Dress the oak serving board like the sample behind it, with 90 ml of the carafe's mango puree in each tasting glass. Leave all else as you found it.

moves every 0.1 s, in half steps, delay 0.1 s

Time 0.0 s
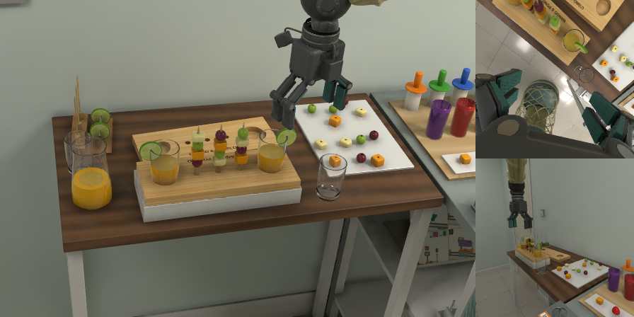C537 R543674522500600500580500560112e656576512

hold
R500500500 B505500500
B516500500
B530500500
B543500500
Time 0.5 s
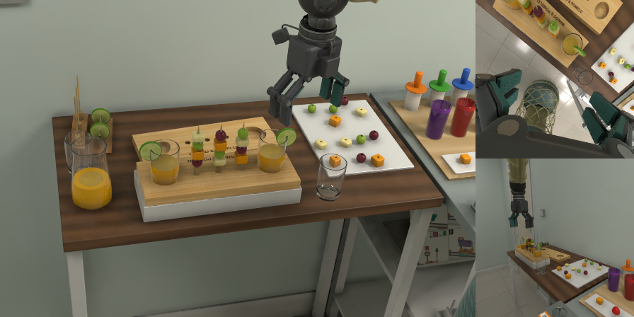C537 R540674525500600500580500561112e654576515

B552500499
B556500499
B554500500
B548500500
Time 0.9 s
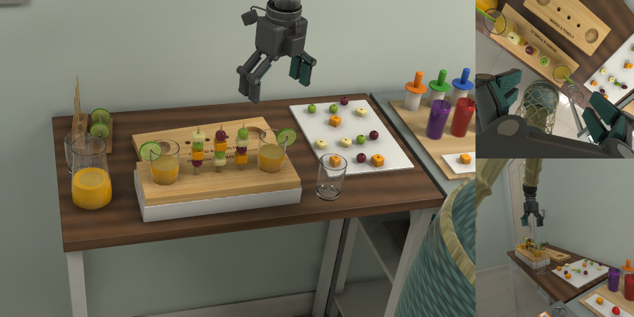C537 R527675544500600500580500560112e641576532

B537500500
B523500500
hold
hold
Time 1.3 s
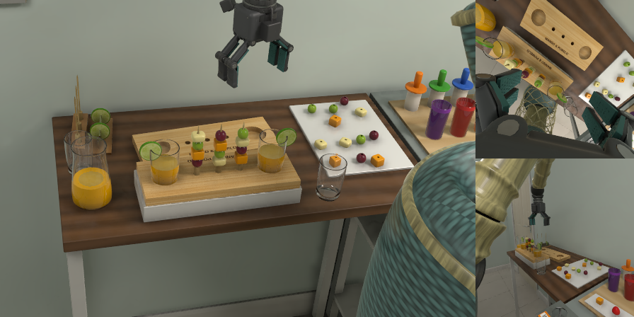C537 R518675556500600500580500560112e632576545

hold
hold
hold
hold
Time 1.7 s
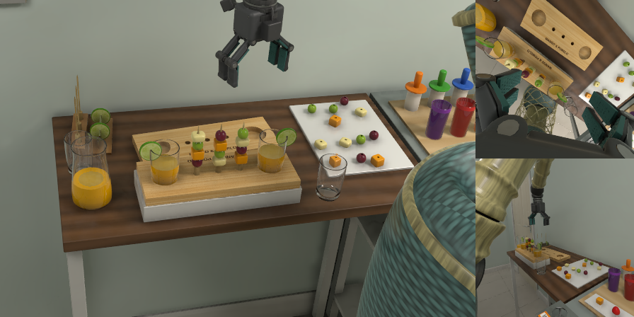C537 R518675555500600500580500560112e632576546

hold
hold
hold
R508504497500498500500
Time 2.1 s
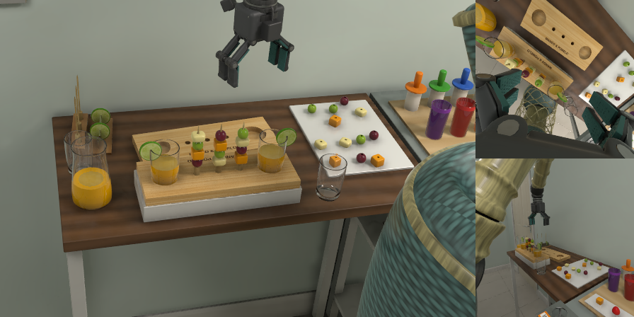C537 R518675555500600500580500560112e632576546

R517508494500494500500
R535518490500488500500
R555528486500484500488
R574538481500478500500e565512519
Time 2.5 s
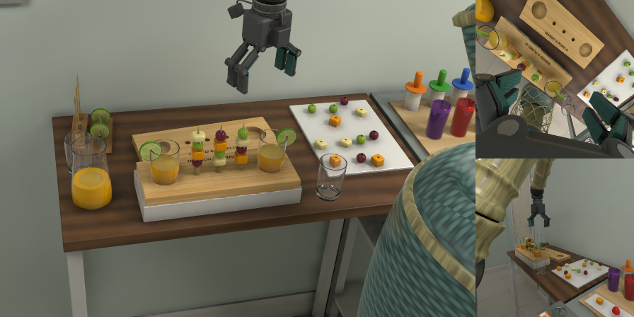C537 R524678554500600500576500565112e635576546

R586542478500472500482e575518524
R592546477500470500500e579520521
R592548475500472500495e577522519
R590550476500472498500e574524518
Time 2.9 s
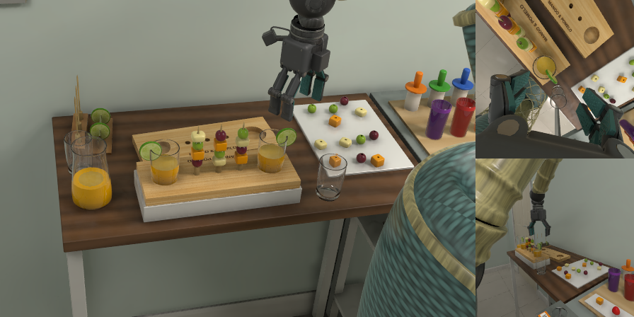C537 R543688549499600500560500580090e651579550

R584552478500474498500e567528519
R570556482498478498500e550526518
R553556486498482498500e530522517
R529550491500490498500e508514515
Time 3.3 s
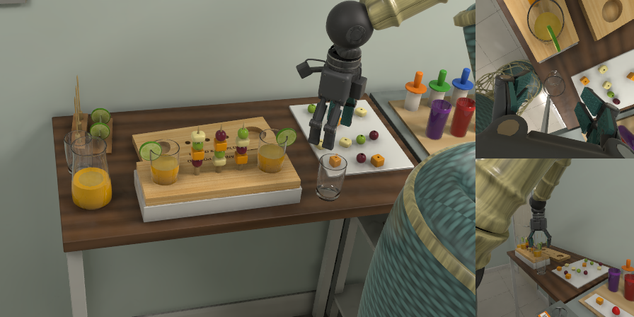C537 R561700545499600500544501590088e666585555

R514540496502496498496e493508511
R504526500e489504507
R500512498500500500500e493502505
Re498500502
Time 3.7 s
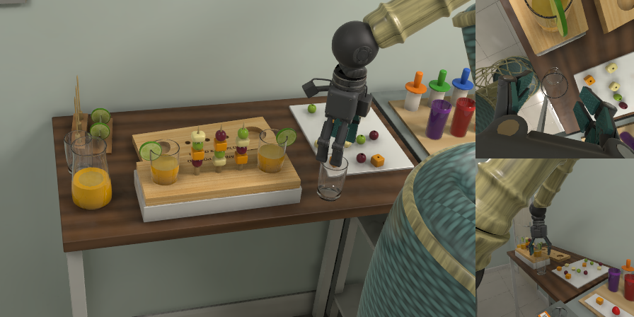C537 R564707544500600500541500591084e666588557

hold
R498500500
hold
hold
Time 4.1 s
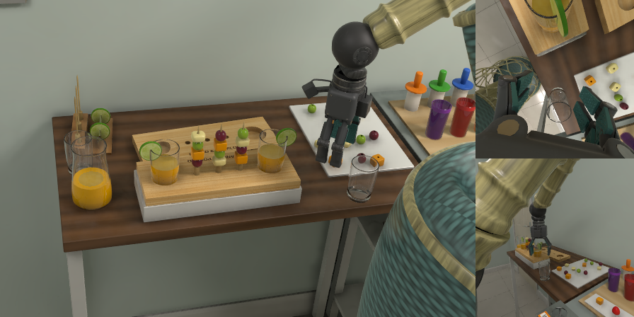C537 R564708544500600500541500591084e666588557

hold
R506498499
R516498498
R532496498
R544494501
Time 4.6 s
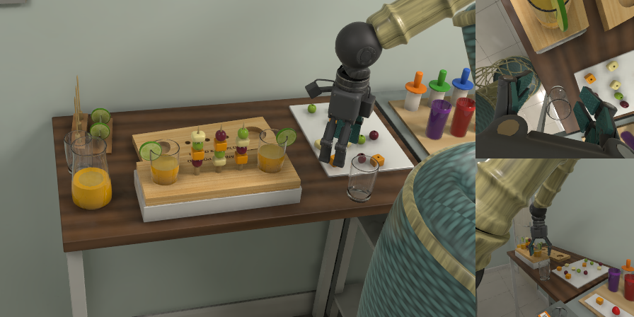C537 R566707544500600500541500591084e668588557

R555494502
R557494502e572522492
R542498499e559528503
R526504499e536528512
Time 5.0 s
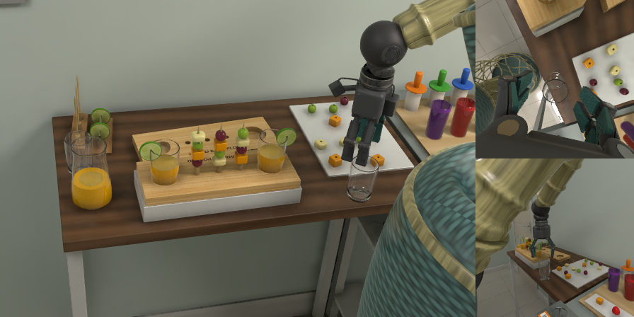C537 R578706544499600500541500591084e682591555

R512508501e518524518
R504508500e508522517
Re501512512
hold
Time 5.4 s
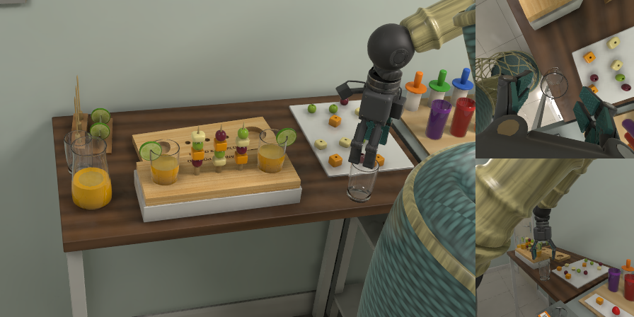C537 R580708545500600500541500591084e688597558

hold
hold
R500512498
R500528498500500500496
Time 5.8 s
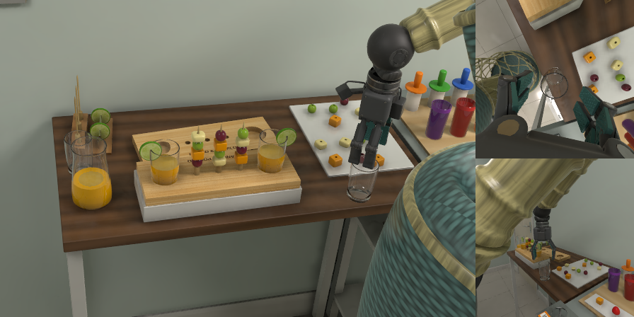C537 R580708545500600500541500591084e688597559

R498544498
R498554500e470510522
R500548500
R502534500
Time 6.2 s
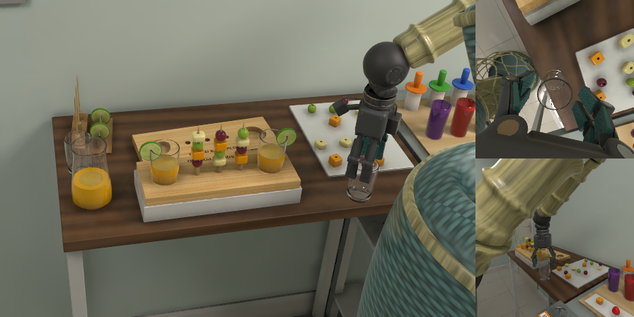C537 R580718544500600500541500591080e682598562

R500516498
hold
hold
R502498500500500500470
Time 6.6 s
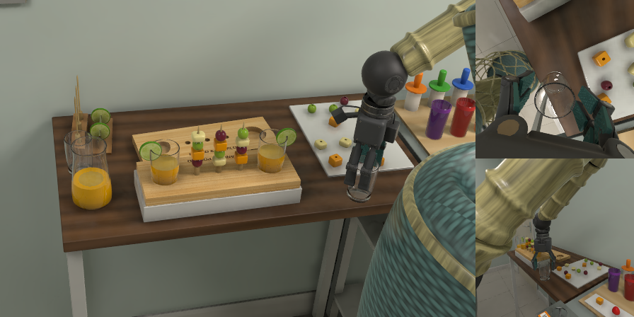C537 R580721544500600500541500591080e680599564

hold
hold
hold
R498502500
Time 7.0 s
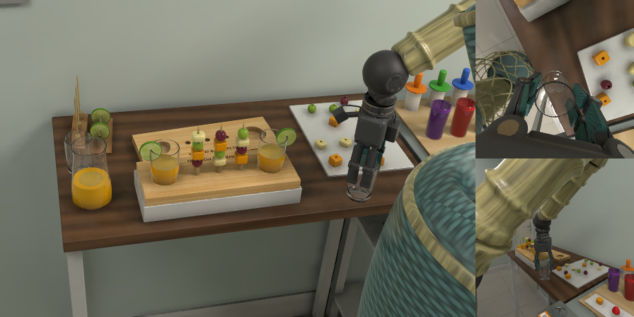C537 R580721544500600500541500591056e680599564

hold
R498500500500500500493
R500500498500500500504
R500500498
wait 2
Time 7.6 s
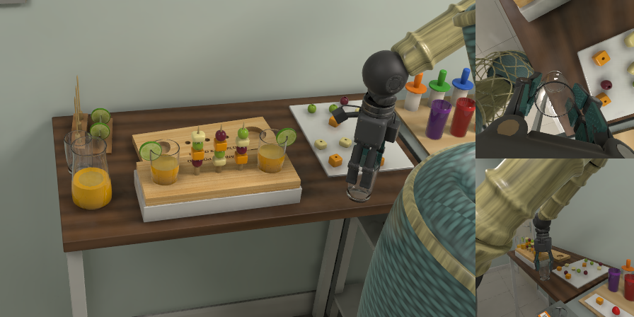C537 R580721544500600500541500591056e680599564

hold
R500494500
R498484500
R496468504500502500500
R493458511500506500500e521498490
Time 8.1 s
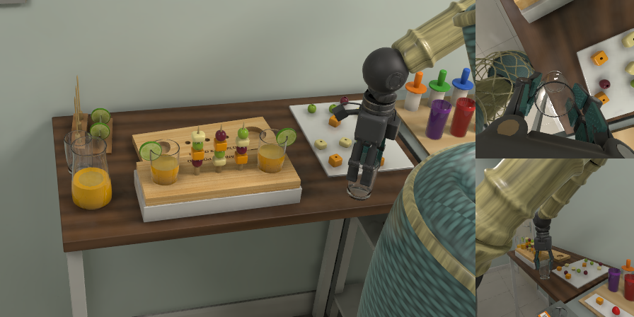C537 R580719545500600500542500591056e681598563

R485456526500512500500
R475462541500520500500
R462468555500528500500
R453476562500532500500e462486502
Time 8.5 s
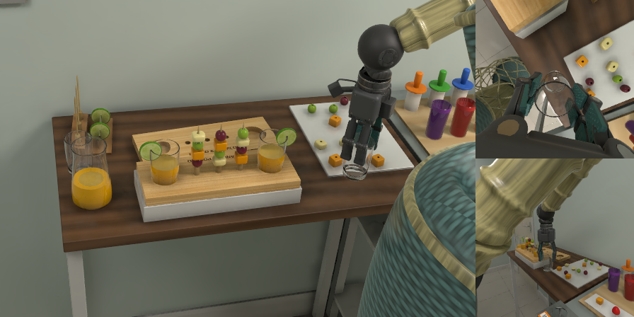C537 R576710552500600500552500585056e683597561

R449482564500534500500e450488506
R445488563502536500500e442484507
R438490559502536500500e434484506
R434494556502534500500e428486506
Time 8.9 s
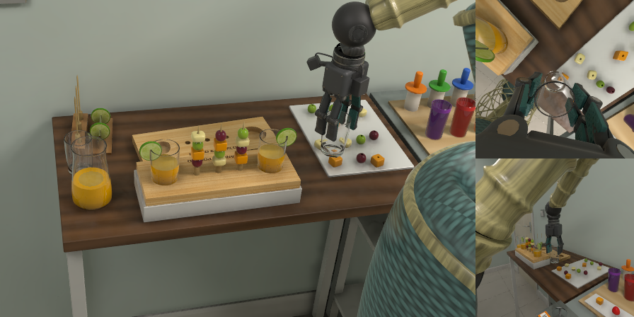C537 R564706566500600499573500568056e673594562

R431498552502534500500e426488506
R431502550502536502500e422492507
R427506549502536502500e420494505
R425508545500534502500e416498506
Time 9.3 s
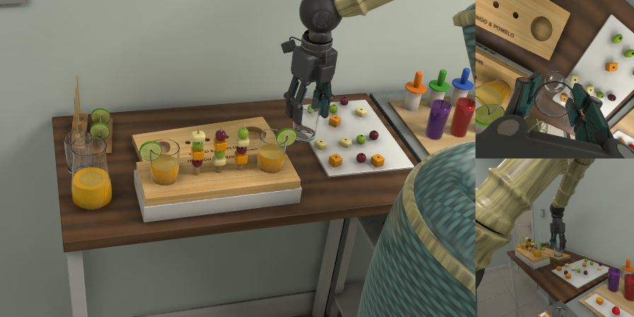C537 R549706577500600500589500546056e656591563

R422510541500534500500e414502506
R422512541502534500500e414506504
R430514536502532502500e422508503
R441512529502526502500e436508501
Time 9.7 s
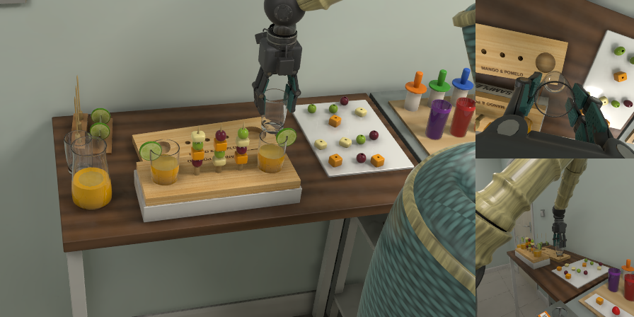C537 R532709587501600499598499522056e636592565

R460512519502518502500
R477512511500510502500
R490508503
R498506500
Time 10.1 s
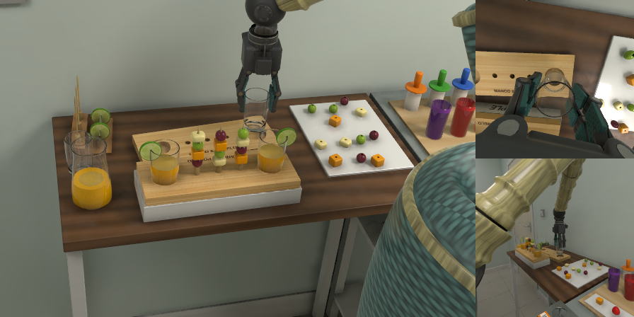C537 R524712591500600500600500510056e625594565

hold
hold
hold
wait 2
R500508500
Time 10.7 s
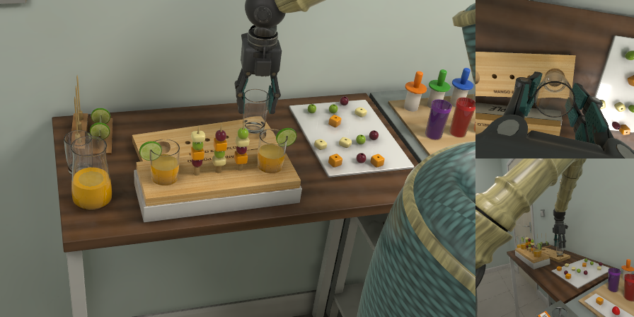C537 R524712591500600500600500510056e625594566

R500518500
R500522500
R500520500
R500518500
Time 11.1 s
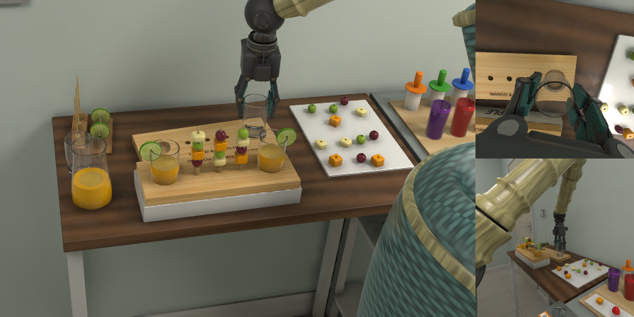C537 R524716591500600500600500510056e624595566

R500514500
R500508498
hold
hold
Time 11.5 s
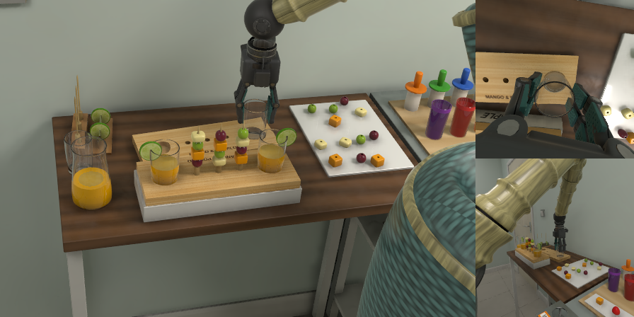C537 R524719591500600500600500510056e622596567

hold
R500498500
R500500500
R500502500e500504504
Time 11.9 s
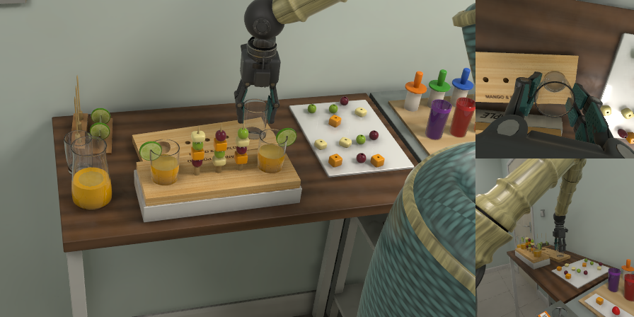C537 R524719591500600500600500510056e622596567

R500504500e500504504
Re500502502
R500500498500500500521
hold
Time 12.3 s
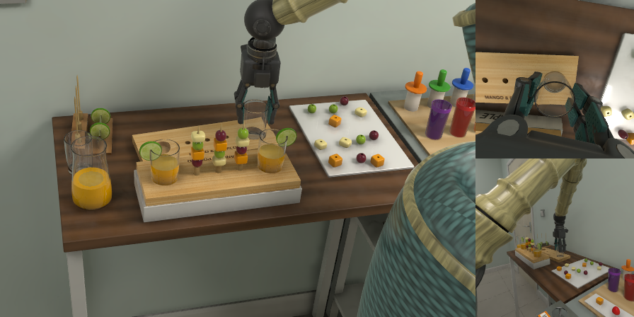C537 R524720591500600500600500510057e622597567

hold
hold
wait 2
R500492500
R500482500
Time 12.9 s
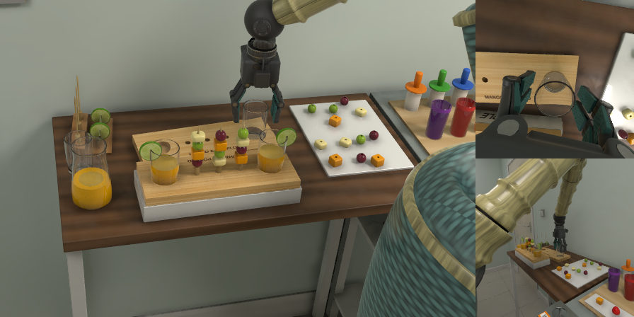C537 R524720591500600500600500510077e622597567

R498464498e509490493
R492452497e511488491
R479454490500496500500e497490488
R462464482500490498500e481494490
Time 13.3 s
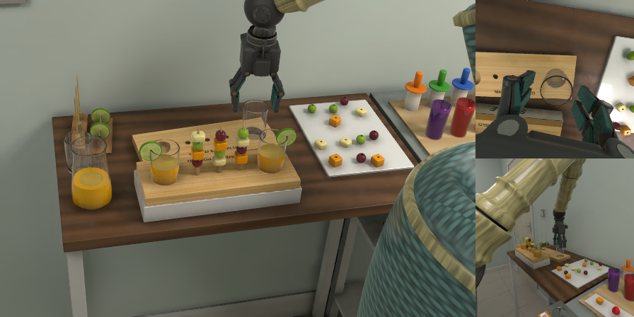C537 R523711590499600500599501510077e624594566

R439476473500486498500e457502493
R420488467500482500500e439510495
R407498462500478500500e427516494
R403498459500476500500e423520493
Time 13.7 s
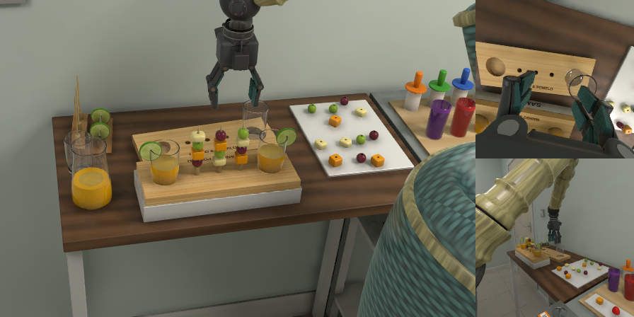C537 R508707584500600500597500522077e616595564

R402498457500476502500e422524491
R400498457500476502500e422526489
R403498459500476502500e420528487
R401500459500476502500e422530485
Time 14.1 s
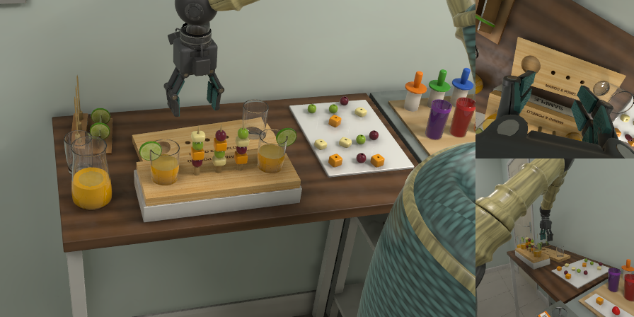C537 R486706575500600499592500540077e598600562

R403498459500476502500e422534483
R403498459500476500500e421536479
R402498457502476500500e419538475
R400498457502476502500
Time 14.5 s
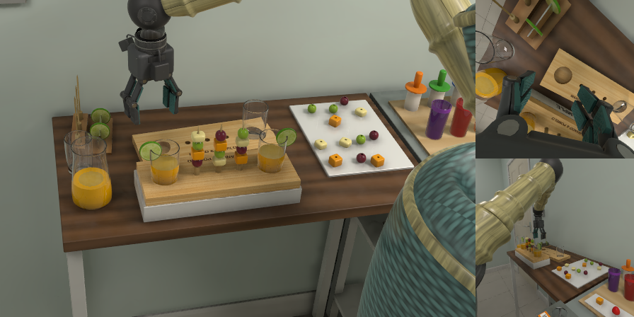C537 R464706565501600499583500556077e580607558

R403498459500476502500
R405498459500478502500
R409500462500480502500e428550466
R419500465500480502500e434550469
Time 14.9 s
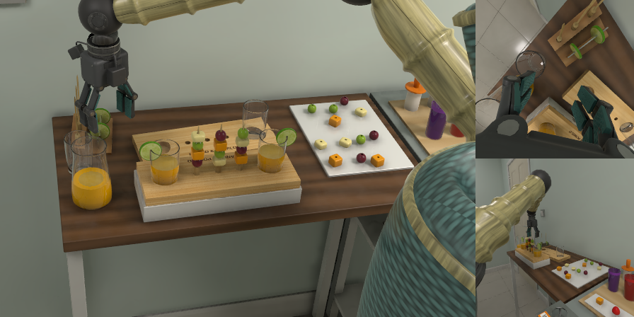C537 R443706556501600500571500570077e561617550

R441504477500484502500e451538473
R462506484500490502506e468526482
R483508492
R496508498
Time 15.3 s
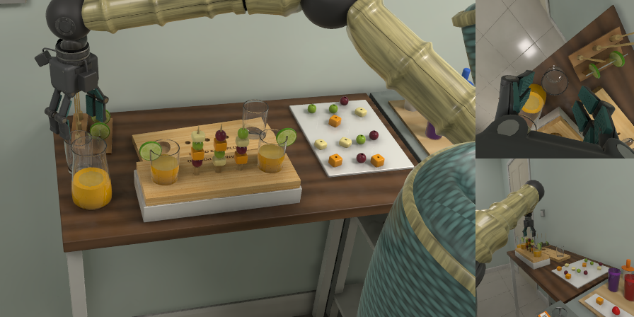C537 R431706551500600499564500577084e550626544

R500504500
hold
hold
R500500500
R500502500
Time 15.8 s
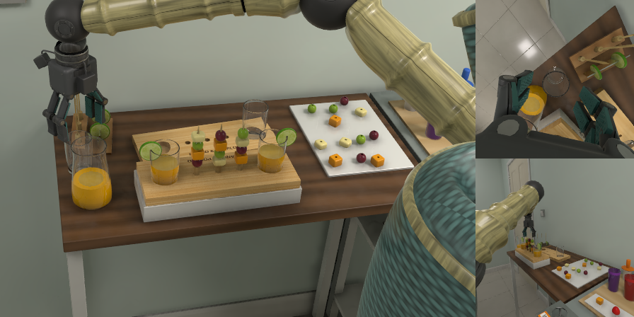C537 R431707551500600500564500577083e549627544

R498514500
R498528502500500500496
R498546502
R500556502
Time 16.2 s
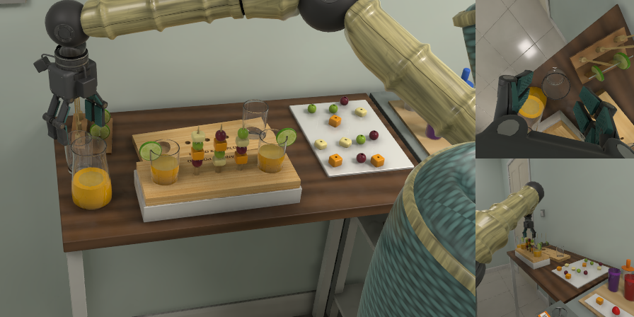C537 R431711551500600500564500577081e548628544

R500550500
R500534500e495518507
R500516500e499512506
Re500502502
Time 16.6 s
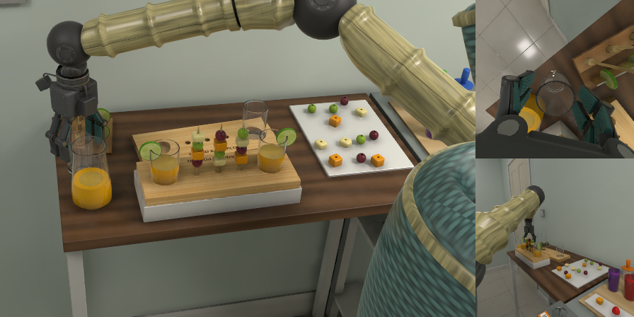C537 R430721551500600499564500577079e547633545

hold
hold
R500500500500500500470
hold
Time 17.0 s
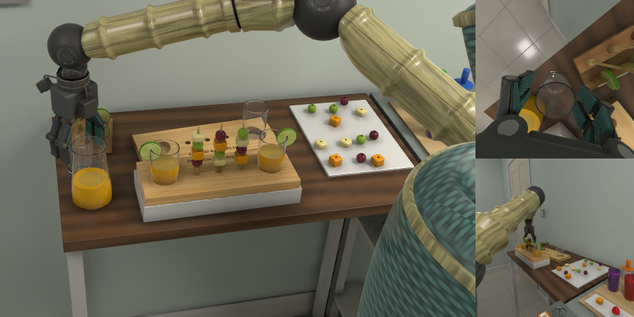C537 R430722551500600500564500577079e547633545

hold
hold
hold
hold
